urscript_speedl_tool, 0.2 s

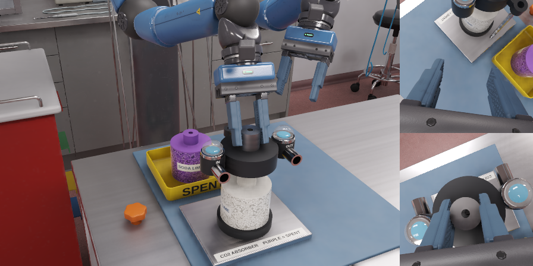R 85 352 614, 9 86 -51, -98 0 -19, 35. L 191 332 766, -27 84 -48, -88 0 48, 59. Base. Camera 555, 0 49 87, 100 0 0

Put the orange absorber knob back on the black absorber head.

speedl(in_tool([-0.008, 0.000, 0.012, 0.00, 0.00, 0.00]), a=5) # right
rq_move(191) # right
speedl(in_tool([0.000, 0.000, 0.000, 0.00, 0.00, 0.00]), a=5) # left
rq_move(96) # left
set_base([0.000, 0.000, 0.00])
